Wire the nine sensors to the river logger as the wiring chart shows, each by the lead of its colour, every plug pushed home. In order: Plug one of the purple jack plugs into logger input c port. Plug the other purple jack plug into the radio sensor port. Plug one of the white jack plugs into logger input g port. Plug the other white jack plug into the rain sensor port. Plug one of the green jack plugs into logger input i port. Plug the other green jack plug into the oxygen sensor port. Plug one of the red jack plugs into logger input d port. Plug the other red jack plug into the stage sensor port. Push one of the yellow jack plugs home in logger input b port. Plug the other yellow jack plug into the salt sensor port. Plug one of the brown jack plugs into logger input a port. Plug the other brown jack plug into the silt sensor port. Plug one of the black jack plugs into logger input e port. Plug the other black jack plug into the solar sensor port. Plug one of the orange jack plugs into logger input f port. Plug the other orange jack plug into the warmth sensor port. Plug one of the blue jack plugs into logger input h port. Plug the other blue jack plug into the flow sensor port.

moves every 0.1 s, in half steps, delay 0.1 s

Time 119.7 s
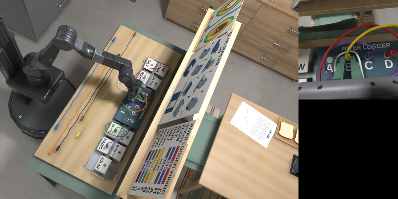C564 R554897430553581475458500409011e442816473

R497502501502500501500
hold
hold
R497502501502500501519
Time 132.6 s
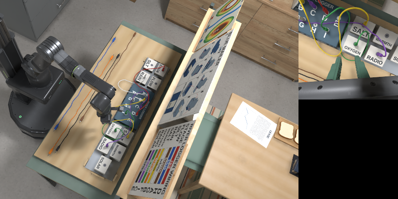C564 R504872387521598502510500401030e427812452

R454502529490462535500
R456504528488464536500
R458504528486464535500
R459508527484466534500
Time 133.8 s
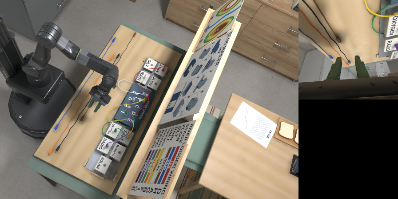C564 R479880403462580452578500438030e423807470

R464548524467470519500
R464554524472476515500
R468554520486486507500
R478540513495496502500
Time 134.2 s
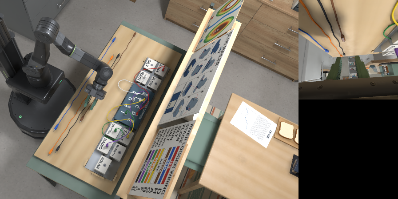C564 R472890408465559428590500456030e420806475

R489516506
hold
hold
R494510489502500501496
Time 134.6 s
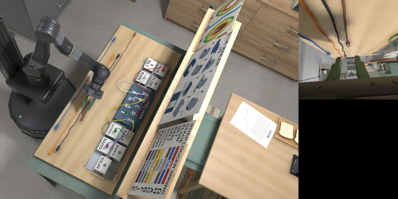C564 R469895410466557425591500458030e421806476

R488522476
R482534465500498500500
R478540459
R482536465
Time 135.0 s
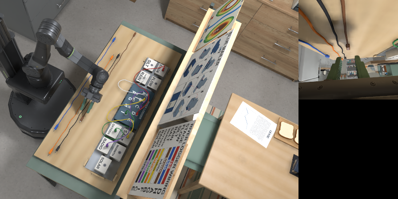C564 R467900405466558426591501459030e423807473

R488528476
R493518486
R494512493
hold
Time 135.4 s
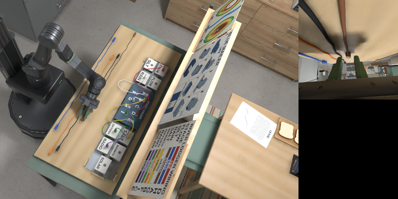C564 R465906399466557425591501459026e426809469

R498500499
R498498499500500500474
hold
hold
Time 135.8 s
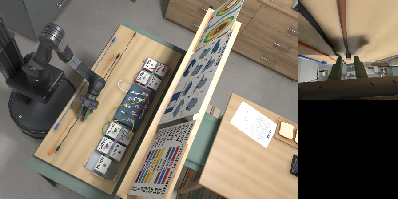C564 R464907398466557426591501459026e426809469

hold
R499500502
hold
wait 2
R507472505501500498500
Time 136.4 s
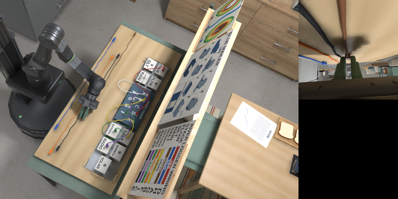C564 R464907398466557425591501459011e426809469

R516444509503502497500
R526418515513510494500
R537404519522520489500
R541412521528528483500
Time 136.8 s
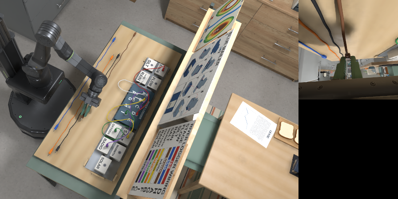C564 R468896400465561429590500456011e421806471

R543430522532530479500
R542444524533532477500
R544452524531532476500
R548456526530532473500
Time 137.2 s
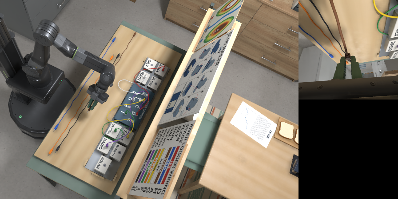C564 R478880405463581454578500437011e421806471

R550460527526532472500
R553464528525534471500
R558468532523534469500
R562472534520534467500
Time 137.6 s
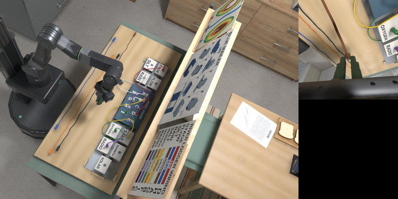C564 R489871411474595481559500420011e425808468

R564476534518536466500
R565480537516536466500
R567484536514536465500
R573488538511538463500
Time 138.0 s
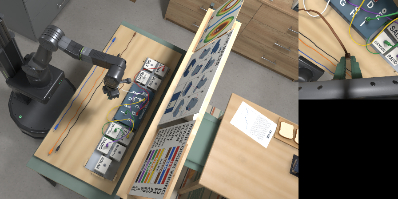C564 R504866419496600499536500407011e427809467

R575492539508538464500
R577496540503538465500
R577500540501540466500
R579506540498540467500
